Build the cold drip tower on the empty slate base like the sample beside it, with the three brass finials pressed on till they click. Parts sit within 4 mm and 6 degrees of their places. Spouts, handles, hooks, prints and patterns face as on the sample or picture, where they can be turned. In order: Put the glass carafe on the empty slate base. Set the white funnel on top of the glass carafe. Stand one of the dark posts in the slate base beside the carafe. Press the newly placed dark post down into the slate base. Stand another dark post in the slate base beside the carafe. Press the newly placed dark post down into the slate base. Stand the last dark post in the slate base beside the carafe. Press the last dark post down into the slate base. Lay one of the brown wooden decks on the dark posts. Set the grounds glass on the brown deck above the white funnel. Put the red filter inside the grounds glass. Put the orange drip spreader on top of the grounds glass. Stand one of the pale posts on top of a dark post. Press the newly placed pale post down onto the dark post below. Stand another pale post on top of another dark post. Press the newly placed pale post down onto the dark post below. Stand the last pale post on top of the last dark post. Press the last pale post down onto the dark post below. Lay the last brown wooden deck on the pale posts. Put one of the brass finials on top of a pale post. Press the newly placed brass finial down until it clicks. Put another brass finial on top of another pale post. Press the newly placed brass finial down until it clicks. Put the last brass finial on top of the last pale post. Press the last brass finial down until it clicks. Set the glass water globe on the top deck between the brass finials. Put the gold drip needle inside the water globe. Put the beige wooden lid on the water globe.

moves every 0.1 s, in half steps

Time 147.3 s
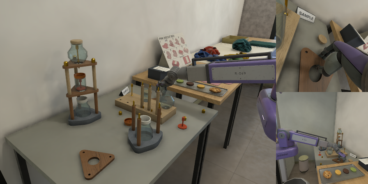C523 R544647559499600502460498591027t515524622i524566623m507566623r492529572l484530563e577591518

Rr500499496
Rr500499496l500500498
R501500501r500499496
R500490500500498500500
R501472499500496500500r500500497l500501499
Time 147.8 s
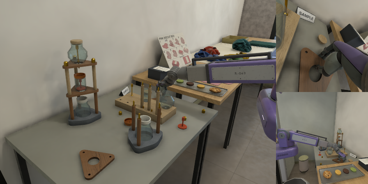C523 R544647559499600502459498591027t515524622i524566623m507566623r492528567l483530559e577591518

R504444493500488500500
R505422486500478500500
R505400477500470500500m499492497r499500497l501501499
R502390469500466500500
